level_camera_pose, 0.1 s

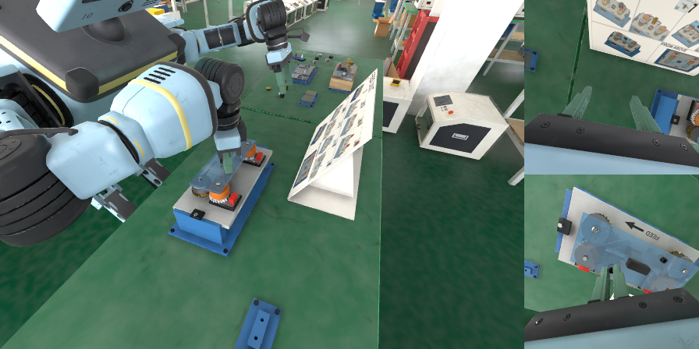R -73 380 422, 0 100 0, -27 0 96, 8. L 92 337 796, 29 95 -11, -35 0 -94, 68. Base. Camera 533, 2 69 72, 100 -2 0
R482595355500600500473500596008 L523584449529595489465500406068 B500500500

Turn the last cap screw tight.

R482595356500600500520500598000
